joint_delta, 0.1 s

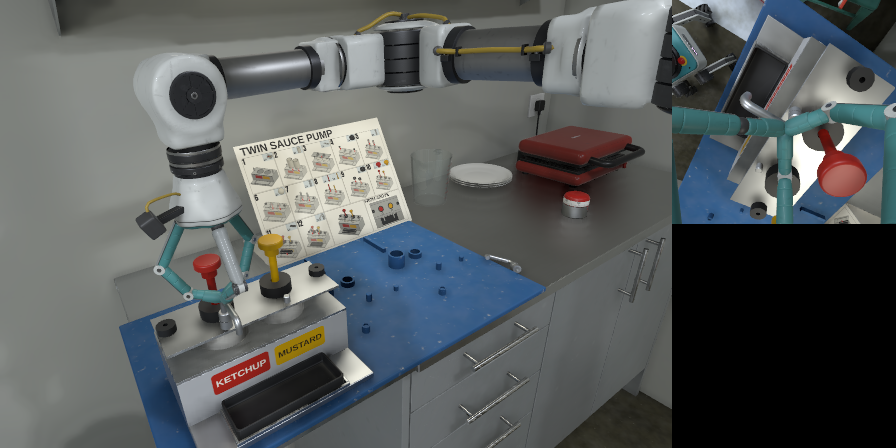R joints 87 56 -88 90 -92 90 -88, 540 -276 171, 0 0 -100, 54 -84 0, 0, tips 0 -5 166, 5 3 167, -5 4 167. Torso joints 498. Base. Camera 381 203 525, 1 -90 -43, -100 2 -6

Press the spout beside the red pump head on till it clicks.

R498499499495499498496515t500518488i480488485m520488484 B500500500
